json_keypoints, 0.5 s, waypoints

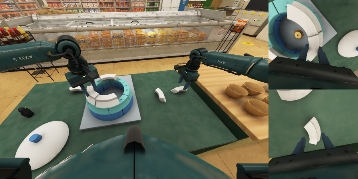R 557 -328 67, 0 -1 -100, 99 17 0, 54. L 408 210 160, -1 -1 -100, -64 77 0, 32. Base. Head 0 46. Camera 110 0 481, 70 0 -72, 0 -100 0
{"right": {"points": [556.8, -327.8, 187.4, 520.7, -334.7, 67.3, 593.7, -322.1, 67.4]}, "left": {"points": [409.0, 210.7, 279.7, 391.2, 230.1, 159.8, 424.4, 190.0, 159.7]}, "base": [0.0, 0.0, 0.000], "head": [0.000, 0.799]}

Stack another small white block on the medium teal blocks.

{"right": {"points": [555.3, -327.8, 158.6, 519.2, -334.7, 38.5, 592.2, -322.2, 38.7]}, "left": {"points": [408.8, 210.6, 270.4, 401.3, 217.7, 150.4, 414.0, 202.3, 150.4]}, "base": [0.1, -0.1, 0.000]}
